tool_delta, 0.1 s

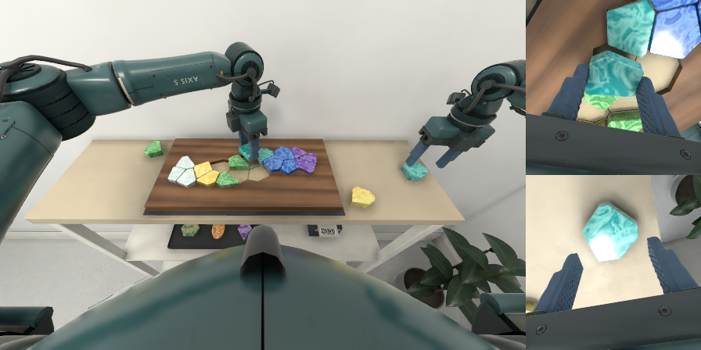R 429 364 352, 0 100 0, 100 0 -9, 67. L -38 351 390, -1 100 0, 50 0 -87, 49. Base. Head 0 50. Camera 421, 0 77 64, 100 0 0

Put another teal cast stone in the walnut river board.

R499500506500500500500 L500501505500501499491 B500500500
